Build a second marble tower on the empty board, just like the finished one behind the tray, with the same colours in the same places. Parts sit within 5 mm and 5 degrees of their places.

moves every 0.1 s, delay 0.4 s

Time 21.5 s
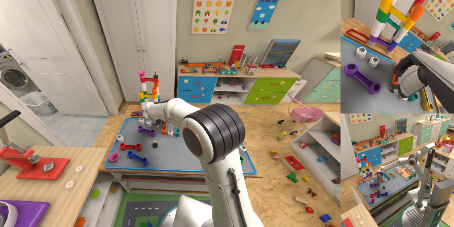C543 R476669394500600500526500597038t522537677i534596678m509596678r486557594l469555585e522553284

R481502497500503501500
R489501498
hold
hold
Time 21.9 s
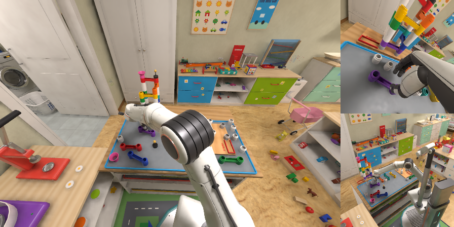C543 R457670391501600500536499593038t522537677i534596678m509596678r486557594l469555585e510560287

hold
R501508498
R502516497
R502521498
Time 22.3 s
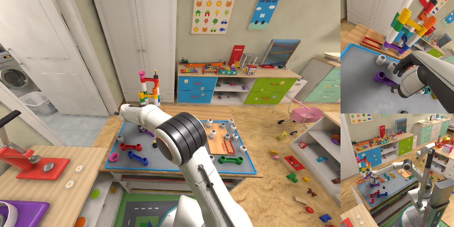C543 R453671391500600500538500593038t522537677i534596678m509596678r486557594l469555585e506563288

R502521499t500504500i500497500m500496500
R501519499t500509500i500491500m500491500
R501514498t500513500i500487500m500487500
R500508499t500503499i500498499m500498499r500500499l501500499
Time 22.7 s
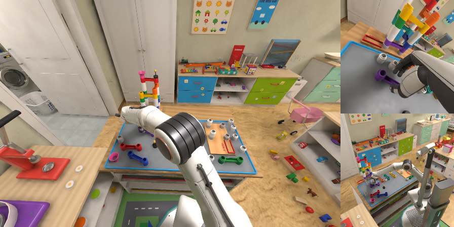C543 R453675391500600500537500593038t522537677i534596678m509596678r486557594l469555585e506564288

R500504499t500508498i499496499m500496498r500501497l501500497
Rt501511496i499496498m500496497r500500496l501501496
R501501499t501512497i499494499m500494498r500500496
Rr500500496l501501496
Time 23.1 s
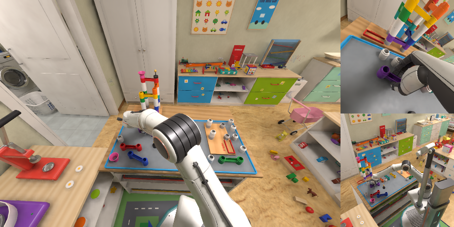C543 R453682390500600500537500593019t522546677i534586679m509586679r486557594l469555585e504566290

Rr500500496
Rr500500496l501501497
Rr500501496l500501497
R501499499
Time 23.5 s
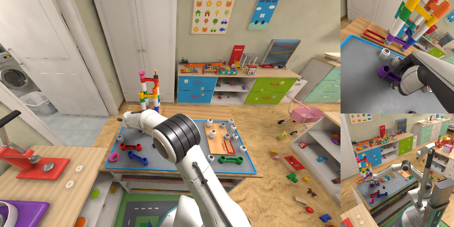C543 R453683390500600500537500593018t522548676i533586678m509587677r486557590l470556581e504567291

R501492499r500501496l500501497
R502484499500499500500
R509475499500497500500r499501496l500501497
R519472499500494500500
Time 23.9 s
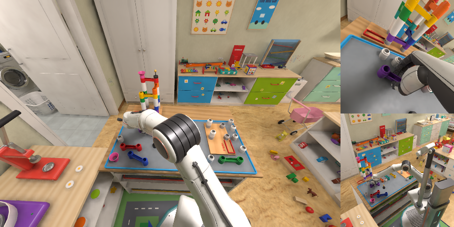C543 R453683390500600500537500593018t522548676i533586678m509587677r486558585l470558577e504567291

R532474499500489500500
R542480499500484500500r500502499
R548484499500483500500
R549486499500483500500
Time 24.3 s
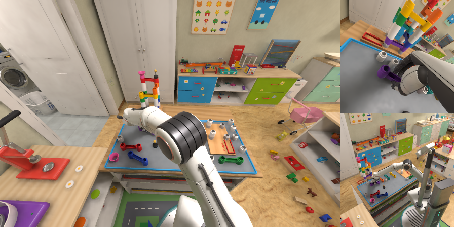C543 R456675390500600500534500594018t522548676i533587678m509587677r486558581l469559573e507563288

R548487499499483500500
R546489499499484500500
R539490499500486500500
R532492499500489500500
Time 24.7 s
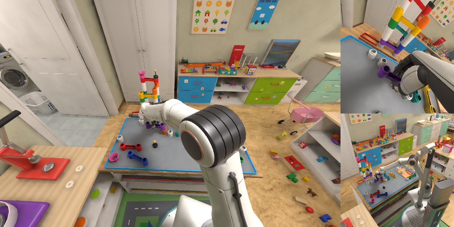C543 R474667390500600501511499599018t522548676i533587678m509587677r486560580l469559573e520552282

R528493499500490500500
R528494499499490500500
R527493498499491500500
R526494498500491500500
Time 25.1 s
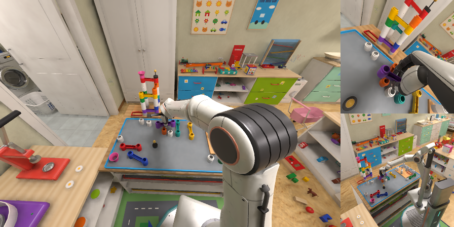C543 R492662390500600500488500599018t522548676i533587678m509587677r486560580l469559573e533546276

R526494499500490500500
R528494499500490500500
R531494499500489500500
R532494498500488500500
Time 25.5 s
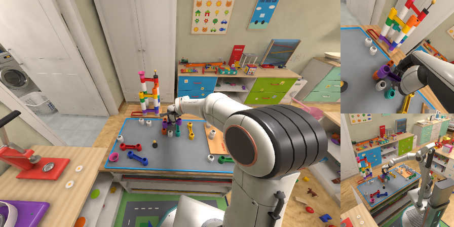C543 R504659390500600500474500596018t522548676i533587678m509587677r486560580l469559573e539544273

R537495499500486500500
R542495499500485500500
R546497499499484500500
R548498498499482500500
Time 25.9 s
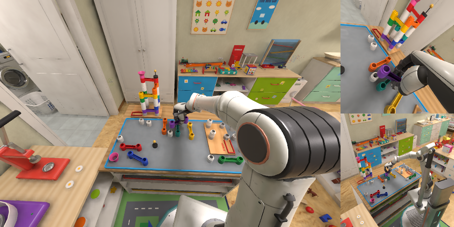C543 R517656390500600500458500591017t522548676i533587678m509587677r486560580l469559573e543543272

R550500498499482500500
R550502498499482500500
R550504498499482500500
R550505498499482499500
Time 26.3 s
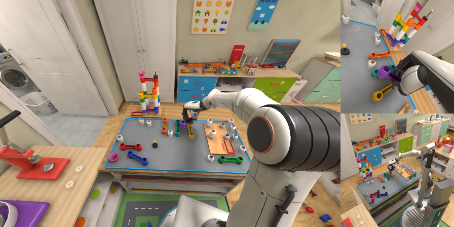C543 R535654390500600501438500579017t522548676i533587678m509587677r486560580l469559573e550544275

R549506498499483499500
R549506498499483499500
R550505498499482499500
R549505498499482499500
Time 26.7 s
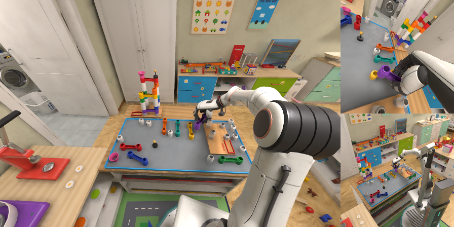C543 R557654390499600501419499559017t522548676i533587678m509587677r486560580l469559573e559549283

R548506498498483499500
R548506498498483499500
R544508498498484499500
R538511498499486499500
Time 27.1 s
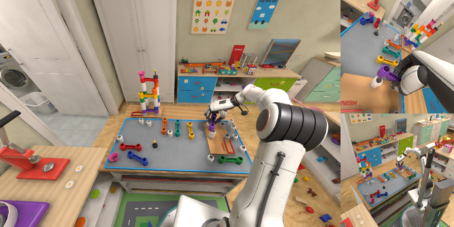C543 R578655390499600502406499535017t522548676i533587678m509587677r486560580l469559573e570558292

R527514498499490498500
R515516499498495498500
R505513499498498499500
R501507499499499499500
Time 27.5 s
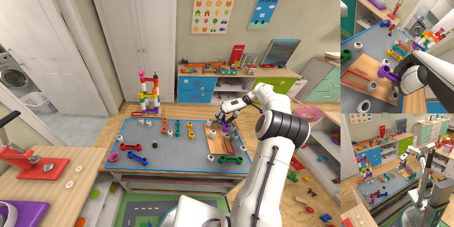C543 R597657390499600501401498511017t522548676i533587678m509587677r486560580l469559573e581573302

hold
hold
hold
hold
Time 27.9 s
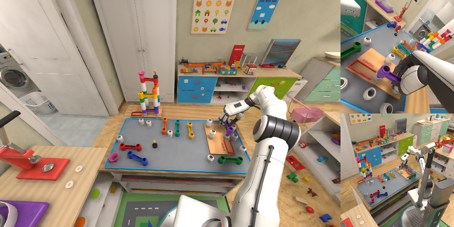C543 R603663390499600500400499503017t522548676i533587678m509587677r486560580l469559573e586582306

R499500498
Ri499494498r499501499
R499500499
hold
hold
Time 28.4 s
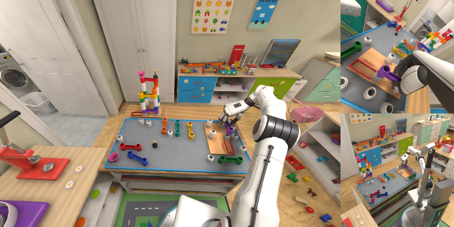C543 R604663390500600500400500503017t522548676i533587678m509587677r486560580l469559573e586582306

R500501499
R499505499
R499509499
R499513499
R500514499501501500500
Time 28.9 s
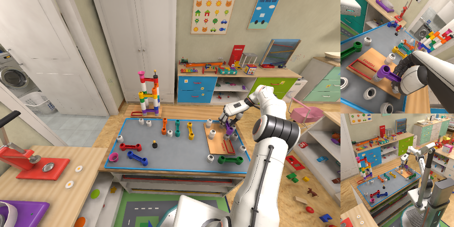C543 R603663390500600500400500503017t522548676i533586678m509587677r485561580l469559573e586582306

R499511499
R500507499
R500505499
R500505499
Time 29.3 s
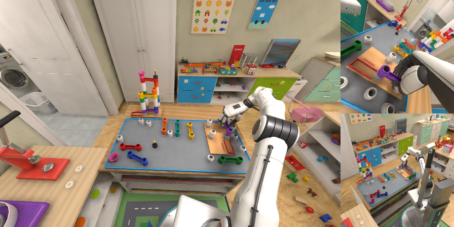C543 R603666390500600500400500503017t522548676i533586678m509587677r485561580l469559573e586583307

R500505499
R499505499
R499504499
hold
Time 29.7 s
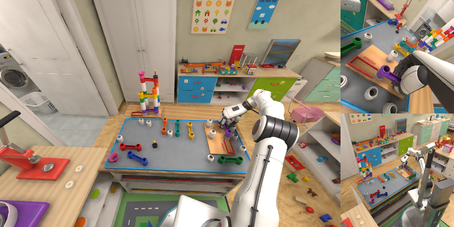C543 R603670390500600500400500504017t522548676i533586678m509587677r485561580l469559573e586583307

R500503499
hold
hold
R500502499t500505499i500497499m500498499
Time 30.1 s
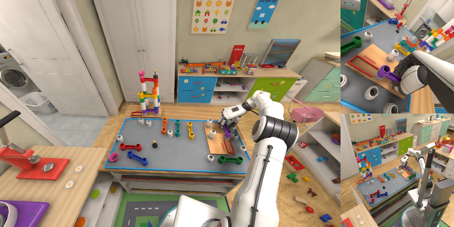C543 R603672390500600501400500504017t522548676i533586678m509586677r485561580l469559573e586584307

R500501499t500499500i500499500m500499500
Ri500501500m500501500
Rt500498500i500502500m500502500
Rt500498500i500503500m500503500
Rt500498500i500503500m500503500
R499499499t500495500i500505500m500505500r500500504l500499502
R499496499t500495500i500505500m500505500r500499506l501497508
R500492499r501495507l500499506
R499488498t500497500r500497508l500499503
